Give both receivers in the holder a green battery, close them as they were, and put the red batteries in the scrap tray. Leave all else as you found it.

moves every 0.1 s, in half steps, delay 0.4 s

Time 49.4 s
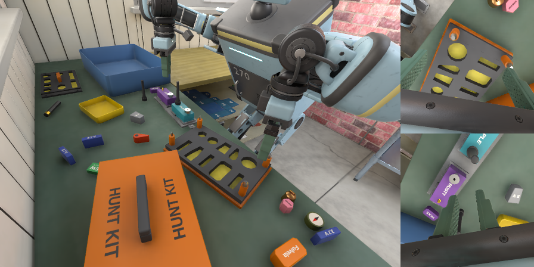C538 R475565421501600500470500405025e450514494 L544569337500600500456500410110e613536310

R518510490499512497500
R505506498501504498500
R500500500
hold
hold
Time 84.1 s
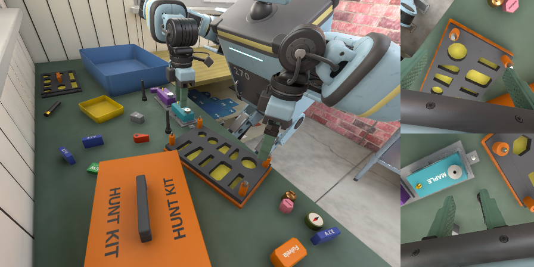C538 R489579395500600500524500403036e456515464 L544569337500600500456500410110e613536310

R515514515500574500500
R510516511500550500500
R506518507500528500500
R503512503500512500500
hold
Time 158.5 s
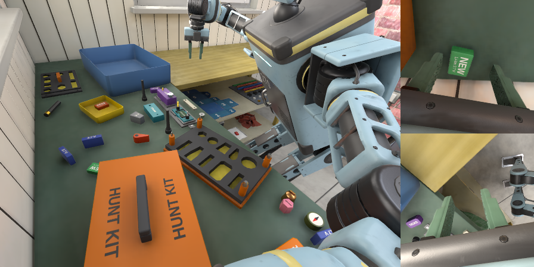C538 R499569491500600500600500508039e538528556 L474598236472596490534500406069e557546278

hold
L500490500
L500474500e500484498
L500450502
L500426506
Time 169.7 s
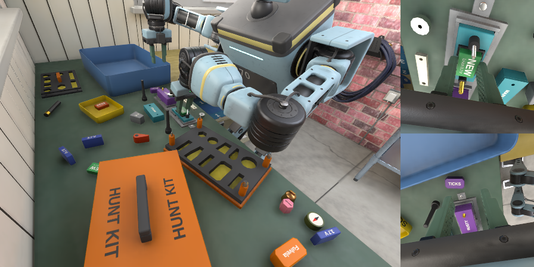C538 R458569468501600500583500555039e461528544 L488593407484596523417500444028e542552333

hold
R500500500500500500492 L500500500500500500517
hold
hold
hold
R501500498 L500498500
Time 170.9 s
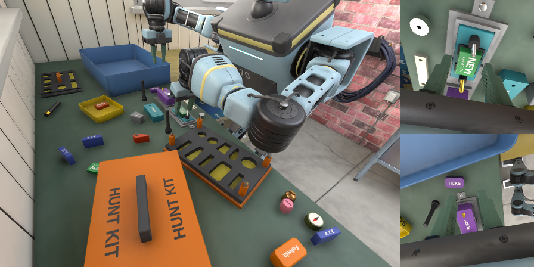C538 R459569467500600500583500555031e460527542 L488591406484596523417500444045e542551332

R567546438e468492416 L563478417492500494500
R567544438e471496404 L565482417491500491500e574476456
R568544436e474502396 L565482417491500491500
R565546437 L564482415490500493500
R559548445 L566482416490500493500
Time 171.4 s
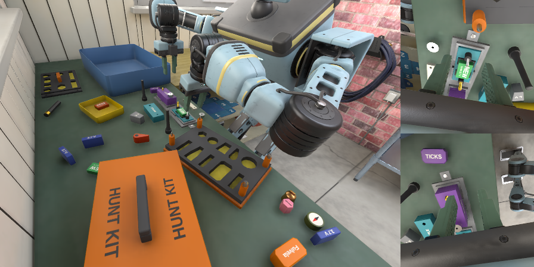C538 R475579452500600500583500555031e451525523 L501580390486597519417499444045e557545320

R548548456 L565480417488500492500
R529540474 L563480417489500491500
R512528488 L563480417491500491500e590484485
R503514497 L563480417490500493500e592484491
L564482419492500494500e589488498
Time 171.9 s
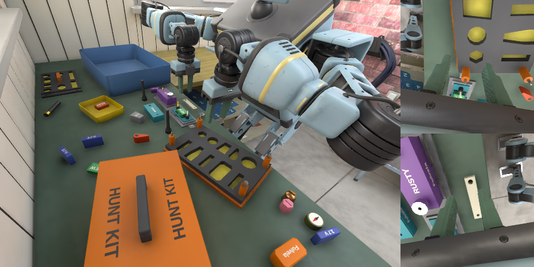C538 R492591436500600500583499555031e446529495 L519575367493599510417500444045e581540310

L560484424494500495500e582490503
R500500500 L552486433495500496500
L536498455
L520508474
hold
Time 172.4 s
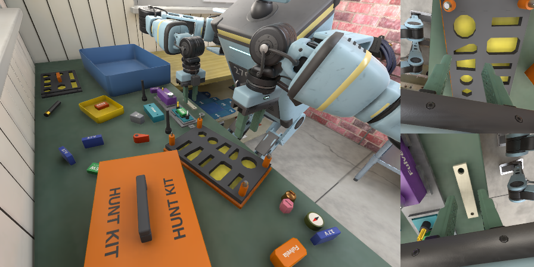C538 R495597433501600500583500555031e446531492 L537570344499600502417500444045e606536309

L501502498
hold
hold
R500512500
R500522500502500501500
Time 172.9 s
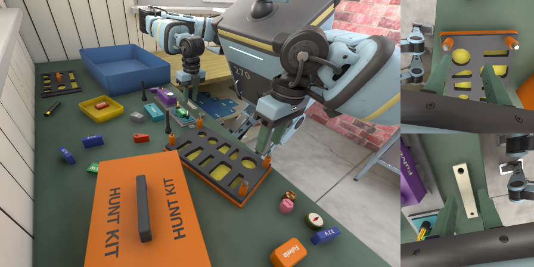C538 R495597433501600500583499555031e446531492 L544570335500600500417500444045e614537310

R501522498
R501516498
hold
hold
hold
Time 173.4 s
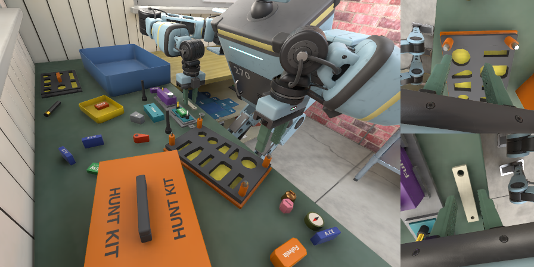C538 R495600433500600501583499555031e446533491 L544570335500600500417500444045e614537310

R500500500501500498469
hold
hold
hold
R500492500
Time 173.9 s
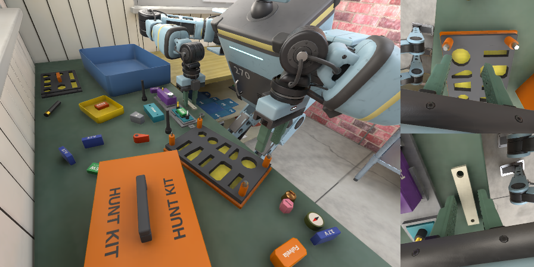C538 R495601433501600501583499555023e446534491 L544570335500600500417500444045e613537310

R498478499
R498458490
R495436476e506456487 Le500498500
R488434453
R482450428
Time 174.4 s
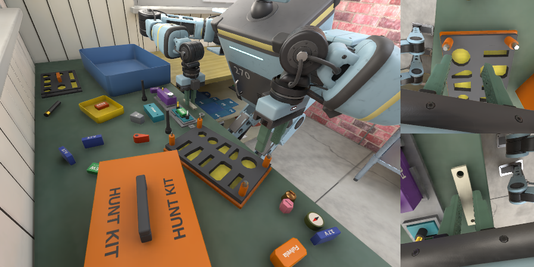C538 R495599433501600501583499555017e446533491 L544570335500600500417500444045e613537310

R478472416
R478490416
R484502434
R490510458 L500500500
R496510481
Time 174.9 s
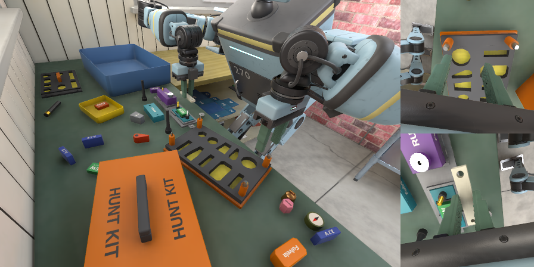C538 R491585418501600502583498555017e448525482 L544570335500600500417500444045e614537310

R498506495
hold
hold
hold
R500504500
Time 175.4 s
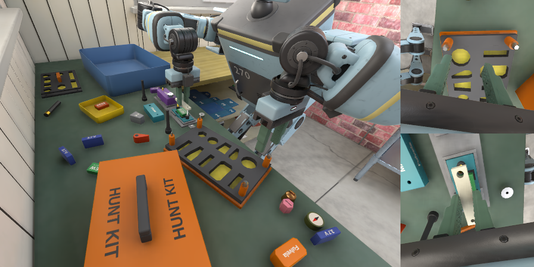C538 R489586408501600501583498555017e450526474 L544570335500600500417500444045e614537310

R500508500
R500516500
R500522500e502502496
R500524500e500506500 Le498504499
R500522500499500502500
R499516502
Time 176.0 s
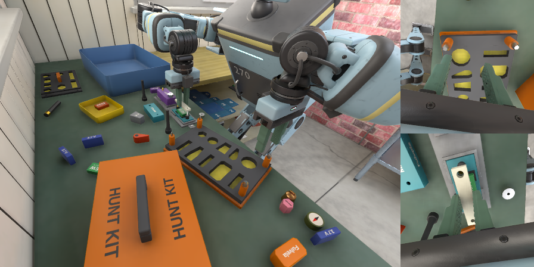C538 R489589408501600501583498555017e450528474 L544570335500600500417500444045e614537310

R500506500
R500506500
hold
hold
R500502500500500500540
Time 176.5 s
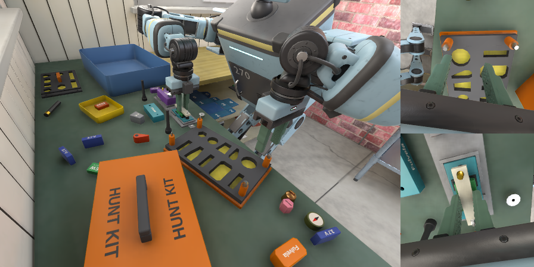C538 R489593408500600501583499555017e450529473 L544570335500600500417500444045e613537310

hold
hold
hold
hold
hold
R500492500
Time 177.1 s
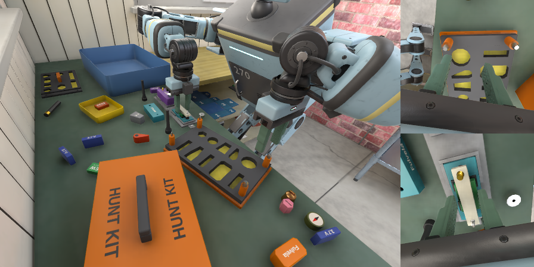C538 R489594408500600501583499555046e450529473 L544570335500600500417500444045e613537310

R500478500
R484468502
R459466504
R432476505
R412494505
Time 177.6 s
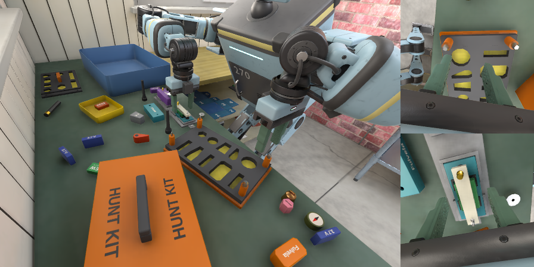C538 R489591408500600501583499555057e450528473 L544570335500600500417500444045e613537310

R406512504e492508534
R412522505e494510528 Le500498500
R434522506
R463522503
R487520501
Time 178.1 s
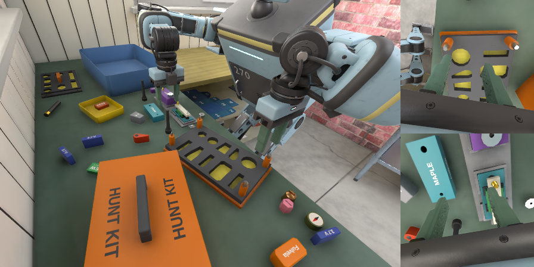C538 R470588409501600501583499555057e448528482 L544570335500600500417500444045e613538310

R498510499
hold
hold
R500510500
R500520500
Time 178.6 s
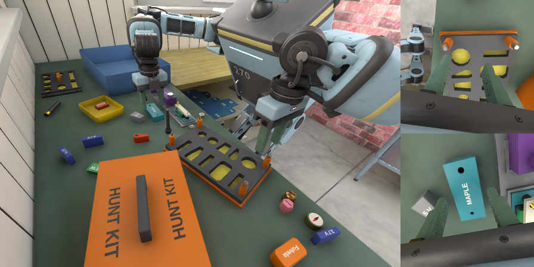C538 R460593410500600501583499555057e447531485 L544570335500600500417500444045e613537310

R500526500
R500524500498500499500
R500516500
R500510500
hold
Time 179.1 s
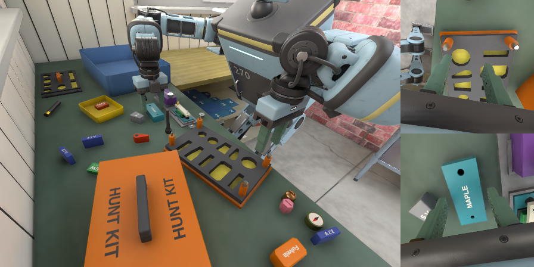C538 R460596410500600501583499555057e447533485 L544570335500600500417500444045e613537310

hold
hold
R500500500500500500460
R500500500500500500460
R500500500500500500460
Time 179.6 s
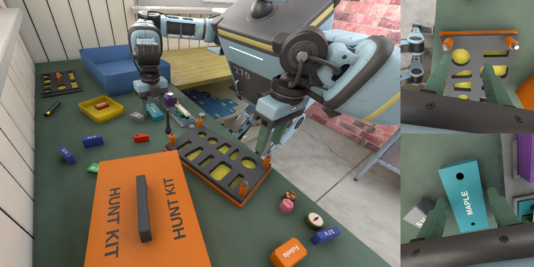C538 R460599410501600500583499555057e447534485 L544570335500600500417500444045e613537310

R500500500500500500490
R500492500500500500490
R500476500500500500490
R512454499e502472501
R531432499e504458495
R556432497
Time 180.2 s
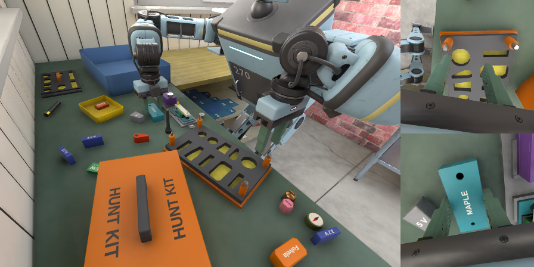C538 R460599410501600500583499555044e447534485 L544570335500600500417500444045e613537310

R581452495
R592474495
R592490495501500498500
R574504496e508494466
R545510496e505498478
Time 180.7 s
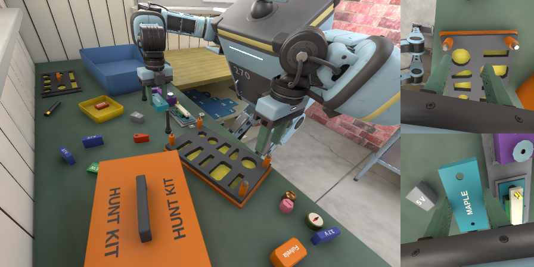C538 R469585409500600500583500555044e448526482 L544570335500600500417500444045e613537310

R521510498e502502490
Re502500495
R500500500
hold
R500500500
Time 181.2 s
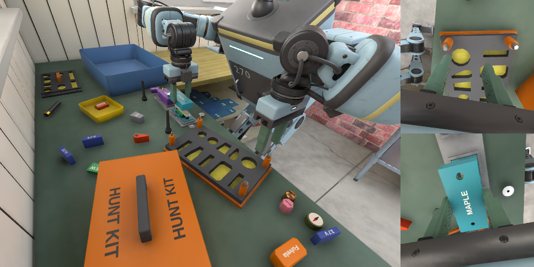C538 R488584408501600500583499555044e450524475 L544570335500600500417500444045e614536310

R500504500
R500506500
R500514500502500501500
R500526500
R500534500
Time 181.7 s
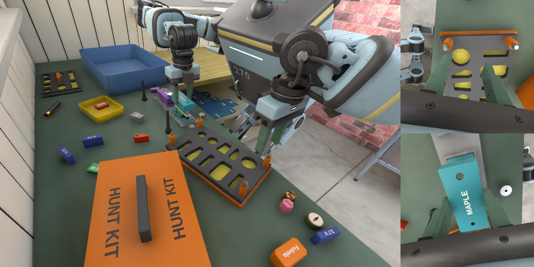C538 R489584408501600500583499555044e450524475 L544570335500600500417500444045e613537310

R500536500
R500532500
R500520500
R500510500
hold
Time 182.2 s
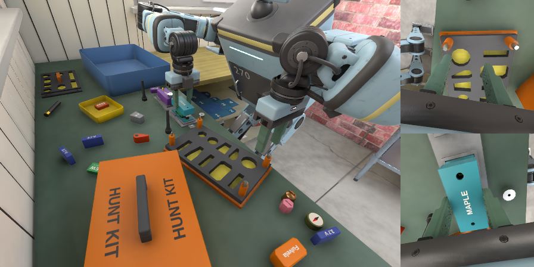C538 R489590408501600501584499555044e450528473 L544570335500600500417500444045e613537310

R500502500
hold
hold
R500502500500500500511
hold
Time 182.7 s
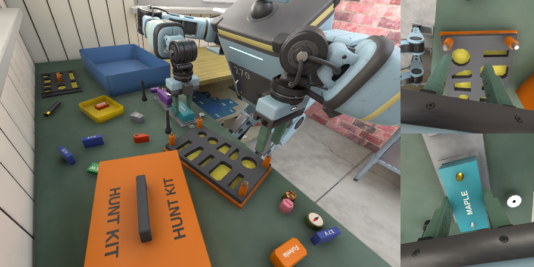C538 R489594408501600501583499555044e450530473 L544570335500600500417500444045e613537310

hold
hold
R500492500
R500478500
R504466500500492500500
R513460501500476500500
